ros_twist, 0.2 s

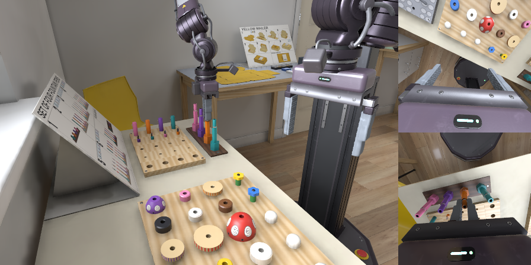R 288 -273 824, 0 1 -100, 50 86 1, 11. L 420 143 927, 0 0 -100, 0 -100 0, 110. Camera 856 304 1133, -61 -67 -42, -73 69 -3

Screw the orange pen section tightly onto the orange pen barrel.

right_twist: {linear: {x: -0.001, y: 0.006, z: -0.006}, angular: {x: -0.03, y: 0.03, z: -2.20}}
right_gripper: {position: 0.000}
left_twist: {linear: {x: 0.000, y: 0.000, z: 0.000}, angular: {x: 0.00, y: 0.00, z: 0.00}}
left_gripper: {position: 0.110}
